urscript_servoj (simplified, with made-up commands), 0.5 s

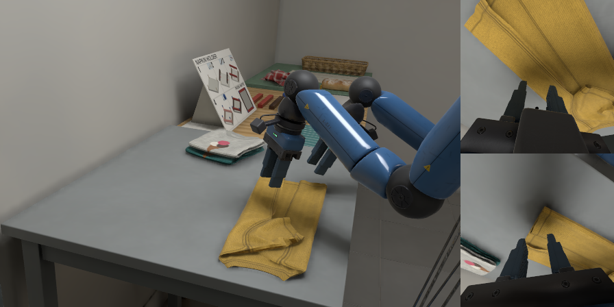R joints -8 -13 135 -4 -98 -31, 408 -181 69, 40 0 -92, -57 78 -25, 35. L joints -33 18 102 -7 -110 -109, 496 -26 78, 20 0 -98, -64 76 -13, 37. Torso joints 638. Base. Camera 314 917 480, 27 -90 -34, -95 -31 6
right: servoj([-0.1479, -0.2344, 2.3532, -0.0641, -1.7155, -0.5446])
right: rq_move(161)
left: servoj([-0.5795, 0.3203, 1.7772, -0.1217, -1.9238, -1.9040])
left: rq_move(156)
set_torso([0.638])
set_base([0.000, 0.000, 0.0000])

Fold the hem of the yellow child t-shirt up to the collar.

right: servoj([-0.1386, -0.1915, 2.3168, -0.0483, -1.8149, -0.2883])
left: servoj([-0.6394, 0.5100, 1.4624, -0.0653, -1.8806, -2.0664])
set_base([0.000, 0.000, 0.0003])
